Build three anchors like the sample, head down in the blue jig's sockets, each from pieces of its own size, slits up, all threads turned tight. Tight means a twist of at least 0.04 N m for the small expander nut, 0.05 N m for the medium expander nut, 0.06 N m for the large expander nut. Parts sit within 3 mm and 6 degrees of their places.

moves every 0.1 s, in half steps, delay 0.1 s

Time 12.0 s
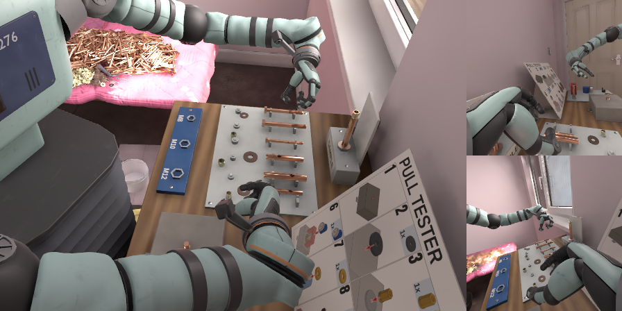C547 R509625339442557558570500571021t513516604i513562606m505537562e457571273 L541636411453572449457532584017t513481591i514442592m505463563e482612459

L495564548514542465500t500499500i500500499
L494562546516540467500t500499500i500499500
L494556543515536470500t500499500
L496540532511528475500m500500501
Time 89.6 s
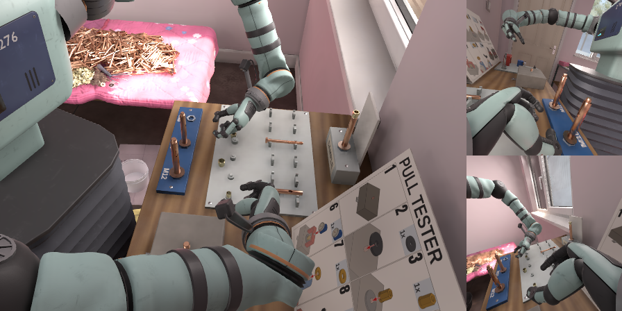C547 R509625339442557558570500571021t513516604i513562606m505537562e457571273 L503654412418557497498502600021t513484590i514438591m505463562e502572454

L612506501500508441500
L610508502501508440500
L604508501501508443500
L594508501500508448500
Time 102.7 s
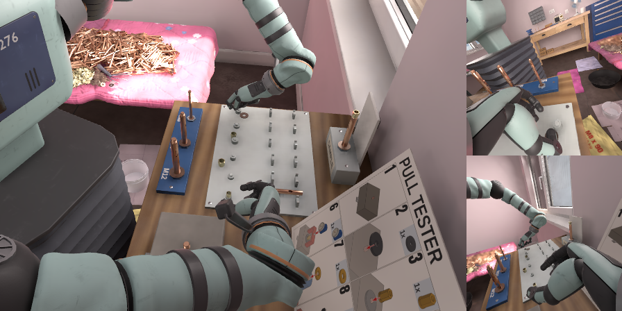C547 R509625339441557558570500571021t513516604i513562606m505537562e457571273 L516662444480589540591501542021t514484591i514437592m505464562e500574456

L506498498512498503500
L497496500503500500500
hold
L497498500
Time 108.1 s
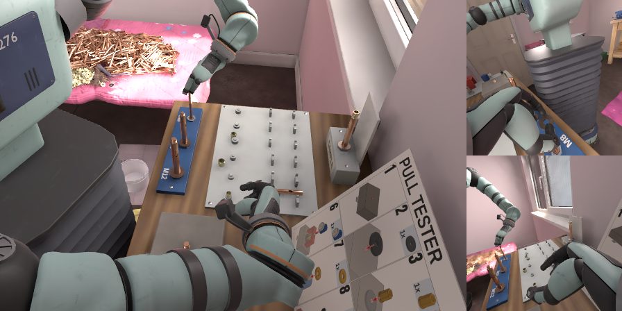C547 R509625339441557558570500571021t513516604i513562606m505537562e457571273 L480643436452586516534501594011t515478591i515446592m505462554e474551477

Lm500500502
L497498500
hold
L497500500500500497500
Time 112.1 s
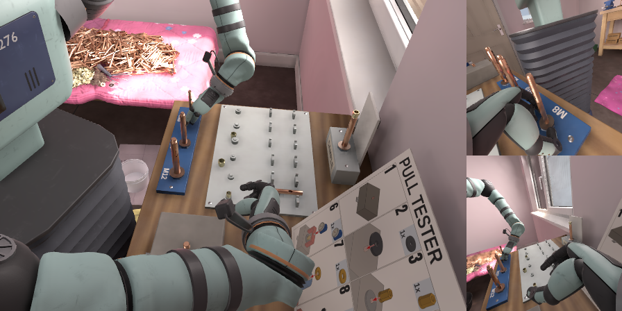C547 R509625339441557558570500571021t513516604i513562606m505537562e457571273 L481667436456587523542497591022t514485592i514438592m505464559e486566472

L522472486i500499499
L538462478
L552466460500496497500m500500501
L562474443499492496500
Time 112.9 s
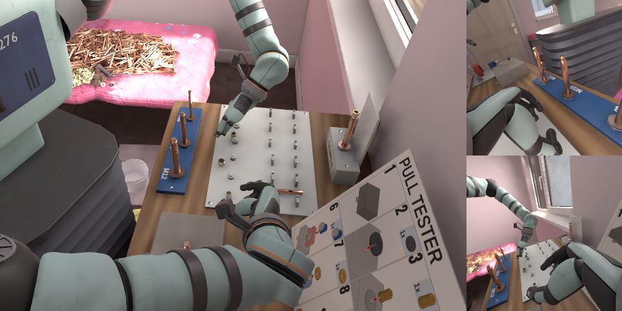C547 R509625339441557558570500571021t513516604i513562606m505537562e457571273 L505660413459590517532497595022t514485590i514437591m505463562e495570464

L570502413495484489500e539526452
L569500411496484491500e537532449
L570502413496484491500
L570500413495484489500
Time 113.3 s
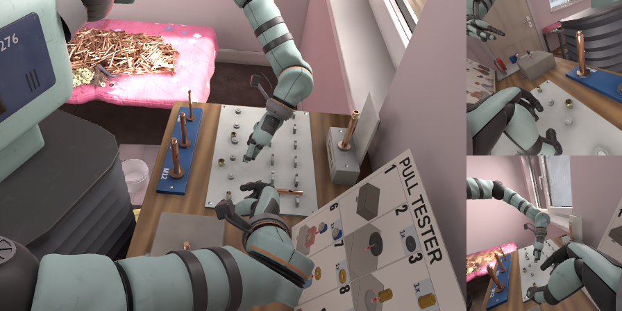C547 R509625339442557558570500571021t513516604i513562606m505537562e457571273 L521660394463592509520498598022t514485590i514437591m505463562e503576452

L565502416495484489500
L563502423497486490500
L547502442497490492500
L529500462498492494500
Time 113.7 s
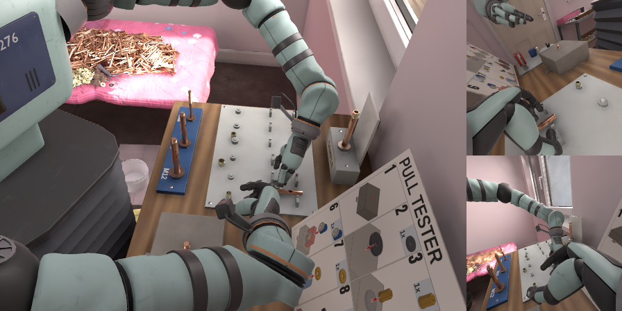C547 R509625339442557558570500571021t513516604i513562606m505537562e457571273 L535661378467594504510500599022t514485590i514437591m505463562e509581440

L513498481
hold
hold
hold
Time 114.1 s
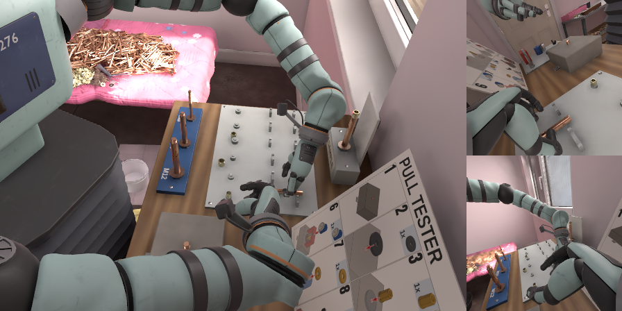C547 R509625339442557558570500571021t513516604i513562606m505537562e457571273 L537662375469595503509500600022t514485590i514437591m505463562e509582438

L497502500t500495500i500505500
L497510500
L496520501
L496526501499500498500i500502500
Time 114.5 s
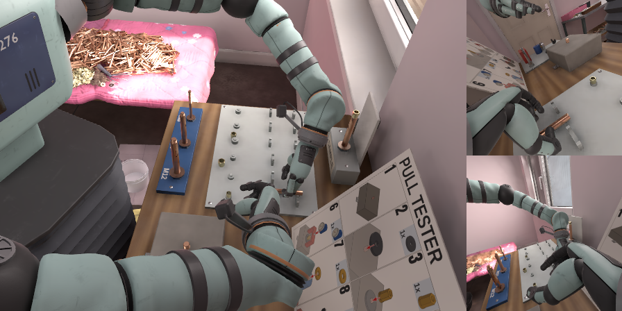C547 R509625339442557558570500571021t513516604i513562606m505537562e457571273 L537665375469595503509500600016t514480590i514441591m505463562e509584438

L497526500i500500501
L497522500t500501500i500503500m500500499
L497512500t501500500i500501500m500501500
L496504501t500499500i500502499m500501500
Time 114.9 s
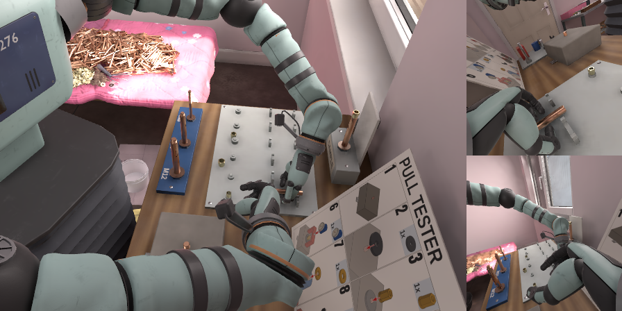C547 R509625339442557558570500571021t513516604i513562606m505537562e457571273 L537670375469595502508500600014t514480590i514443592m505463562e509588436

Li500499500m500500501
hold
Lt500499500
Lt500499501
Lt500497501i500502501
Lt500495500i500504500
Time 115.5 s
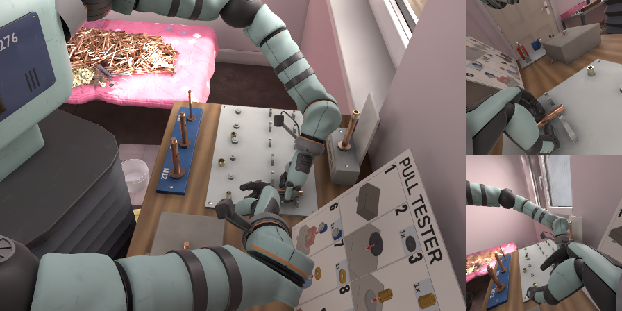C547 R509625339442557558570500571021t513516604i513562606m505537562e457571273 L537670376470595502508500600012t514478590i514443591m505463563e509588436

Li500505500
L497500500i501505500
Li500505500
Li500505500
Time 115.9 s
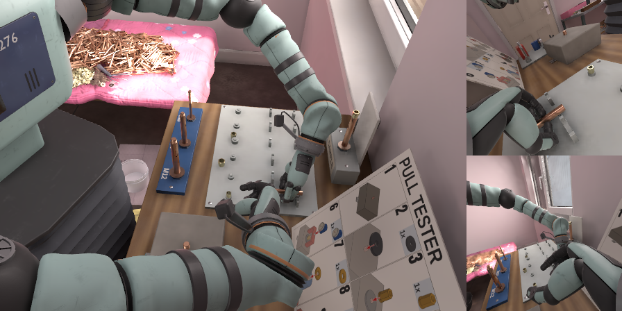C547 R509625339442557558570500571021t513516604i513562606m505537562e457571273 L537670375470595502508500600005t514474590i515449591m505463563e509588436

Lt500498500i500505500
Li500505500
Lt500501500i500501500
Lt500499500i500501499m500500499
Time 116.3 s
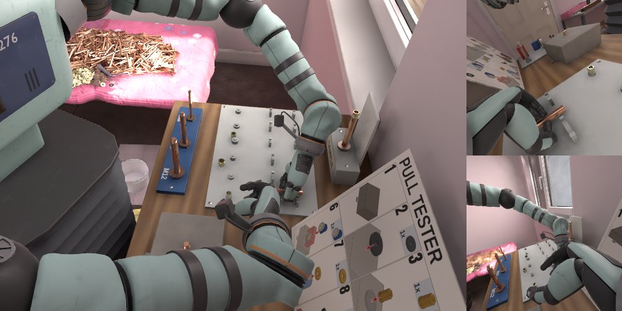C547 R509625339442557558570500571021t513516604i513562606m505537562e457571273 L537670375470595502508500600003t514473590i515453592m505463563e509588436

Lt501497499i501503498m500500497
hold
Lt501496499i501504498m500500497
L496494498t500496499m500500497
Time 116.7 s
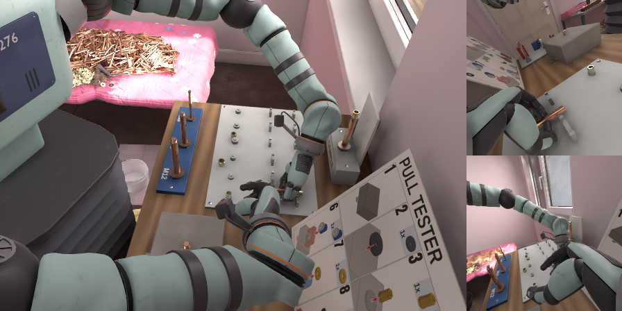C547 R509625339442557558570500571021t513516604i513562606m505537562e457571273 L537670376470595502508500600002t515473589i516453591m505463560e509588436

L496488498
L497480500i500503499m500500497
L497472500t500498500i500502500
L497472500
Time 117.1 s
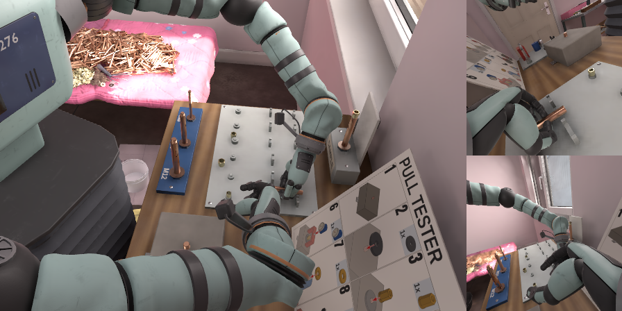C547 R509625339441557558570500571021t513516604i513562606m505537562e457571273 L537667375470595502508500600002t514472590i516453591m505463556e509585437

L497478500
L497486500m500500501
hold
hold
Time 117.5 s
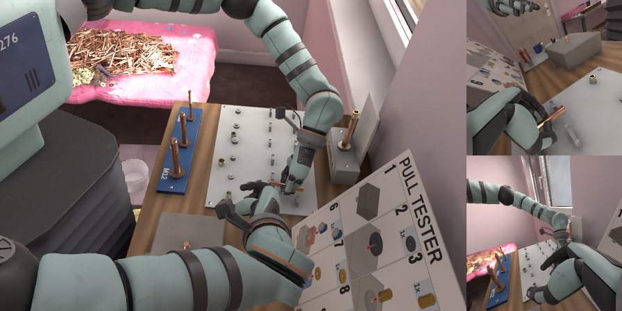C547 R509625339442557558570500571021t513516604i513562606m505537562e457571273 L537664375470595502508500600002t514472591i516453592m505463557e509584438

hold
L487490509495504494500
L475484520488510487500
L461476538478516479500
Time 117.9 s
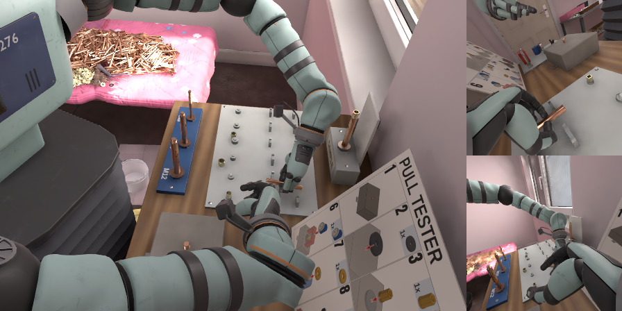C547 R509625339441557558570500571021t513516604i513562606m505537562e457571273 L535663377474597499512504599002t514472591i516453592m505463557e507582443

L447470553469522471500
L439466559466526466500
L437464563464526464500t501497498
L437464563463526462500i500503498m500500499
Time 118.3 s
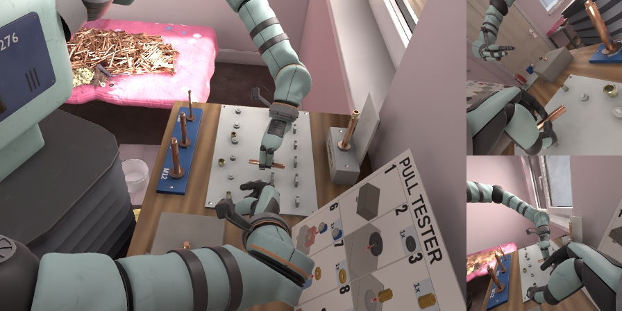C547 R509625340441557558570500571021t513516604i513562606m505537562e457571273 L523656390497597478533522592002t514472590i516453592m505463557e495577463

L437466563463528462500t501496498
L436466565463530462500i501504498m500500498
L439468566462528464500m500500498
L439468563462528464500t500495498i501505498
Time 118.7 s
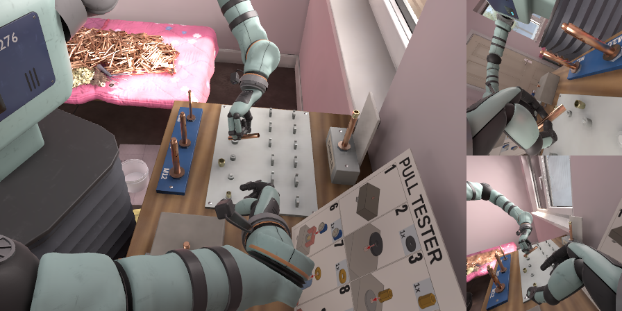C547 R509625339441557558570500571021t513516604i513562606m505537562e457571273 L511649403517585451558532575001t515472590i516454592m505463555e480568476

L439468563462528464500m500499498
L439468563463528462500
L441468565463528462500
L442468564462528464500
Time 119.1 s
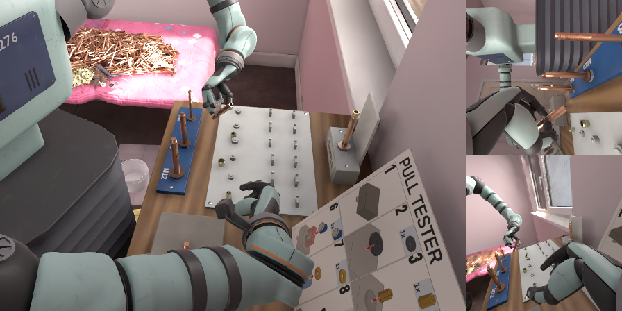C547 R509625339441557558570500571021t513516604i513562606m505537562e457571273 L498642416525562426581529551002t515472590i516454592m505462553e474558479

L441470562462528464500
L441470562463528462500
L445472561463526462500
L455480550468522469500
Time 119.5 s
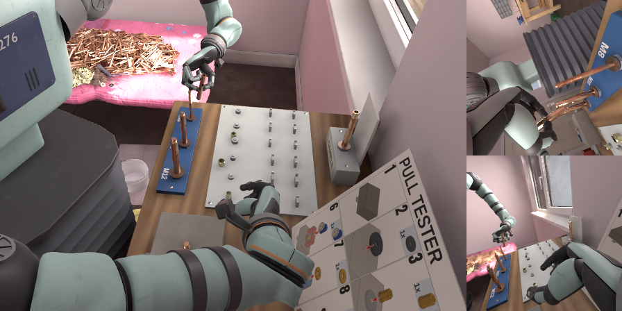C547 R509625339442557558570500571021t513516604i513562606m505537562e457571273 L486635429521532408595515527002t515472590i516454592m505462553e472555479

L464488538476518477500
L476496522486512488500
L490502507494504495500t501496499i501504498
L496502501t500497499i500503499m500500501
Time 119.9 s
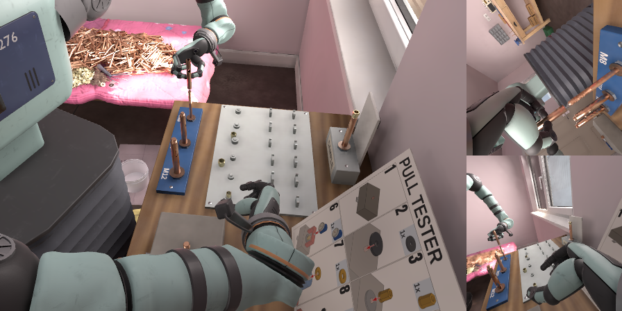C547 R509625339442557558570500571021t513516604i513562606m505537562e457571273 L481634435516518403598506517002t515472590i516454592m505462553e471557480

Li500502499m500500502
L497498500500502500500m500501503
Lt501498499
hold
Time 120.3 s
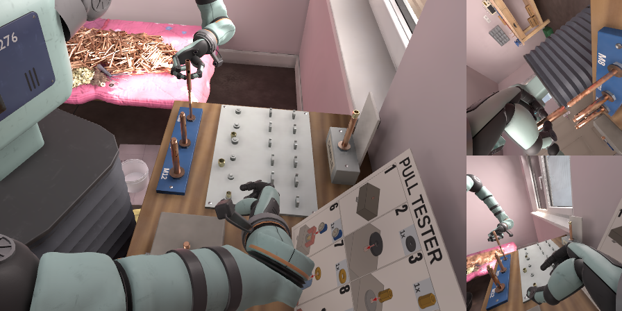C547 R509625339442557558570500571021t513516604i513562606m505537562e457571273 L481634435515518403598506517001t515472590i515453592m505463556e471557480

hold
L497496500503500500500
L497496500506500501500
L497498500506500501500
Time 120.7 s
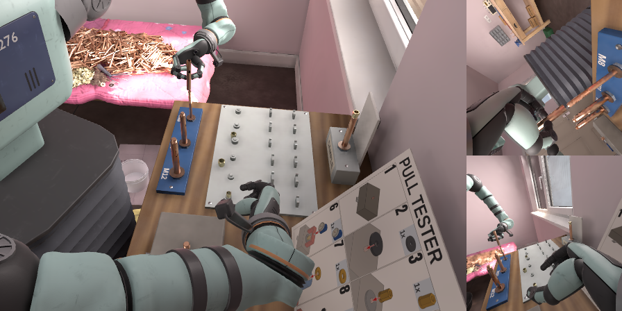C547 R509625339441557558570500571021t513516604i513562606m505537562e457571273 L481634435515520403598507517001t515472590i515453592m505463556e471556480

L497500500504500499500
L499500498
hold
L497498500
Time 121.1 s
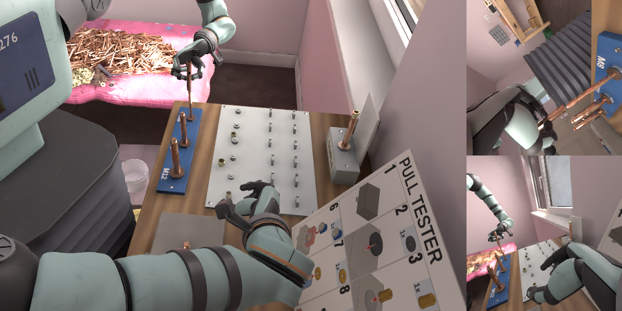C547 R509625339442557558570500571021t513516604i513562606m505537562e457571273 L481635435515522404598506517001t515472590i515453592m505463556e471556480

hold
hold
L497496500500500497500
L497494500500500493500
hold
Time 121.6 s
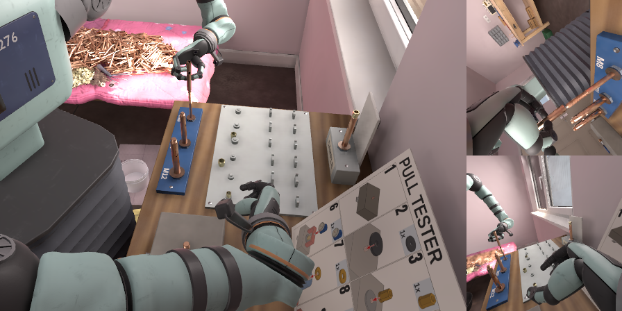C547 R509625339441557558570500571021t513516604i513562606m505537562e457571273 L481635435516521404599504517001t515472590i515453592m505463556e471556480

L497496500499500496500
L497498500
hold
L497498500
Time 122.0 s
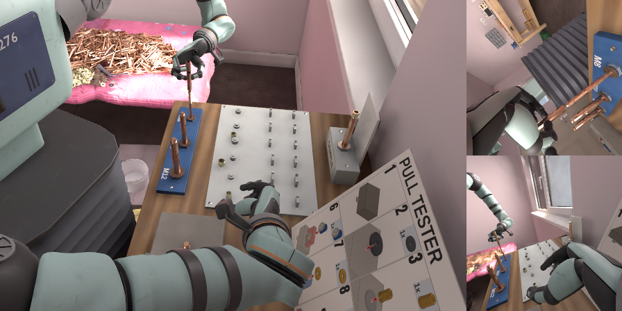C547 R509625339442557558570500571021t513516604i513562606m505537562e457571273 L481635435516521403599502517001t515472590i515453592m505463556e471555479

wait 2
L499498498
L499500498
L497502500
L497504500
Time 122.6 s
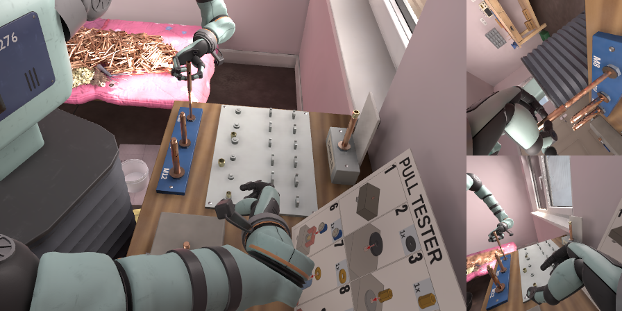C547 R509625339442557558570500571021t513516604i513562606m505537562e457571273 L481635435516521403599502517001t515472590i515453592m505463556e471556480

L496504498
L496502498
L497500500
hold
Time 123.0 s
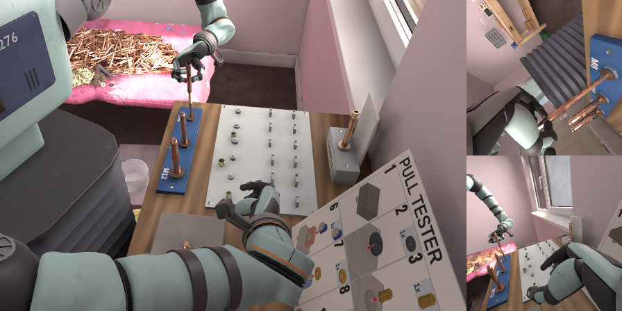C547 R509625339442557558570500571021t513516604i513562606m505537562e457571273 L481637435516521403599502517001t515472590i515453592m505463556e471557480

hold
L498502497499500498500
L498510497
L497522500
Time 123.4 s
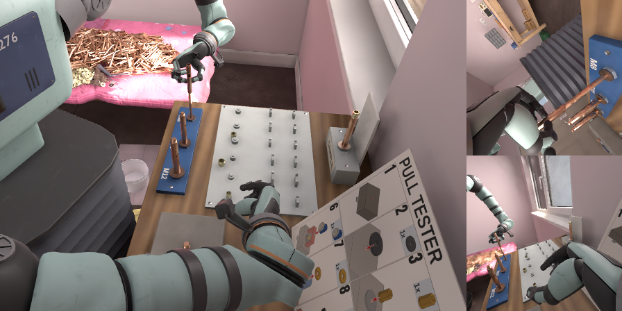C547 R509625339442557558570500571021t513516604i513562606m505537562e457571273 L481638435516520403599502517001t515472590i515453592m505463556e471559480

L497536500
L497548500e505550504
L497552500t499497499i501504498m500500501e504554502
L496550498
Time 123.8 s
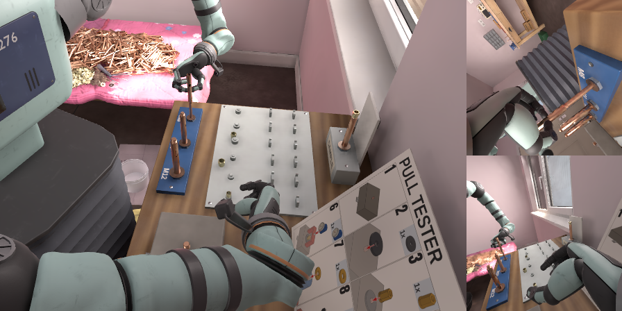C547 R509625339442557558570500571021t513516604i513562606m505537562e457571273 L481647435516520403599501517001t515472590i515453592m505463556e471570482

L496546498502498499500m500499500
L497532500t500496498i501504497m500499499
L497518500i501505497m500500498
L497508500i500504498m500500498
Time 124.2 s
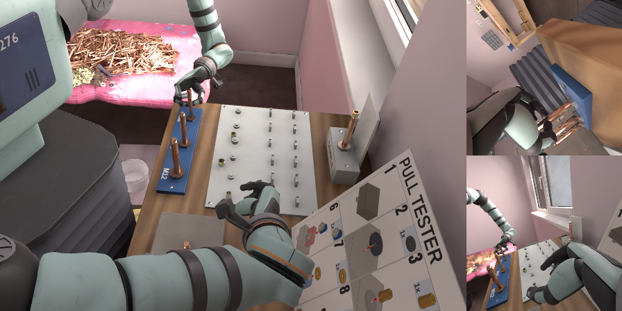C547 R509625339442557558570500571021t513516604i513562606m505537562e457571273 L481656435517520403598501517001t514472590i516454592m505463556e471578482

L499502498t500497499i500503498m500500499
Li500503499m500500501
L497498500t500498499
Lm500500502
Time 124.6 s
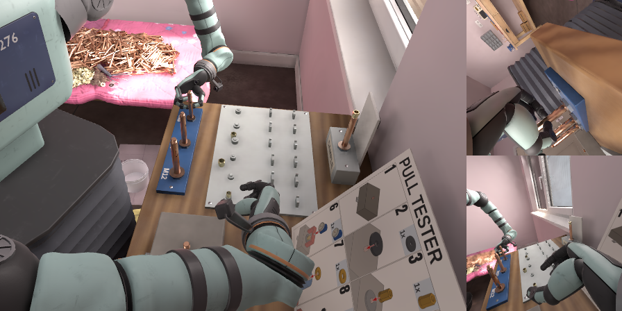C547 R509625339442557558570500571021t513516604i513562606m505537562e457571273 L481658435517520403598501517001t514472590i515454592m505463555e471578482

hold
Li500502499
L499496498500504500500t500499500i500501500m500500499
L499496498500506500500t500501500i500499500
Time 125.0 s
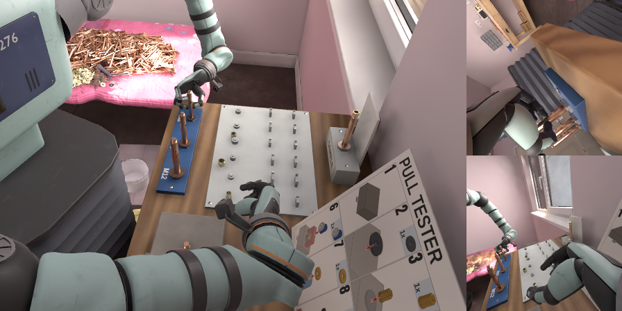C547 R509625339442557558570500571021t513516604i513562606m505537562e457571273 L481658435516520403599501516002t514473590i515454592m506463556e471578482

L497496500500506500500i500499500
L497496500500506500500t500502500i500498500
L497498500500508500500t500503500i500497500
L499498498500508500500t500506501i499493499m500500501
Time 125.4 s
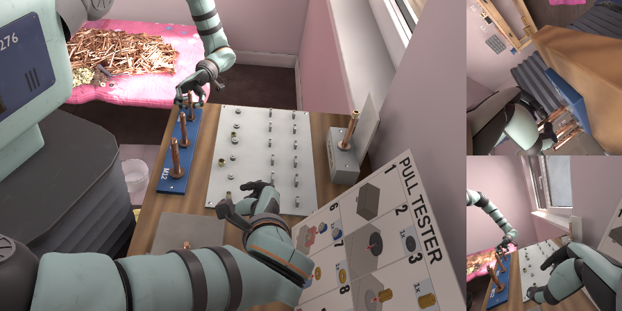C547 R509625339442557558570500571021t513516604i513562606m505537562e457571273 L480658435511520403599501511005t514475590i515451592m506463555e471579481

L499496498500508500500t499509501i498488499m500500504
L498496501502508499500t499508499i498487499m500500505
L497494507t499506499m500500505
L497490512
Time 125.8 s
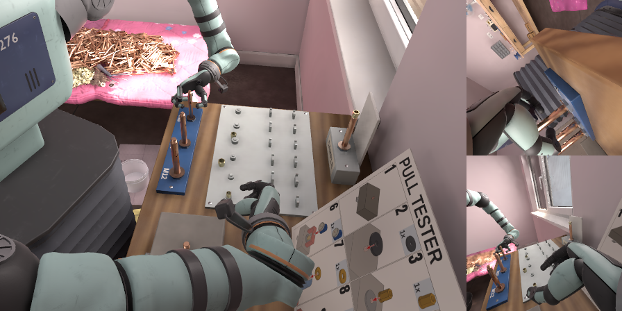C547 R509625339441557558570500571021t513516604i513562606m505537562e457571273 L481657435506521402600501506021t513484590i514438591m506463560e472579481

L496480525503500500500t500501500
L498466531507498503500
L502446520518496504500m500500501
L507430503532494507500
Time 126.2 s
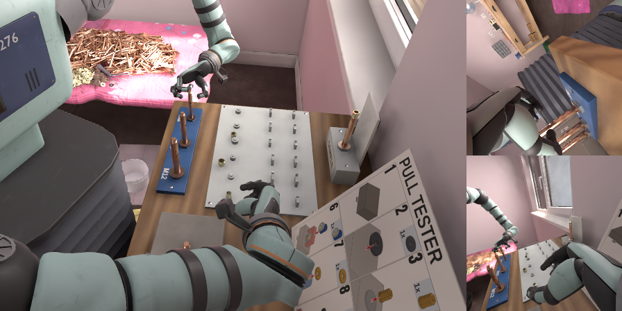C547 R509625340441557558570500571021t513516604i513562606m505537562e457571273 L481651441507528404600502508023t513485590i513437591m506463562e472570481

L512428482541490510500
L518438463548488512500
L522454452549488514500
L524468448549488514500
